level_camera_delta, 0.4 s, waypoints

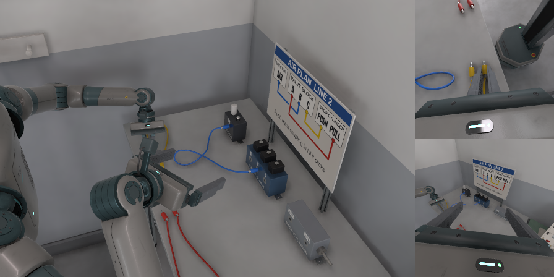R -24 637 666, 48 45 75, 81 9 -57, 128. L -208 1101 1178, 10 85 -52, -98 0 -19, 14. Base. Camera 1118, 1 64 77, 100 -1 0

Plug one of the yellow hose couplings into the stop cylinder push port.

R500500500 L507472495500491502486 B500500500
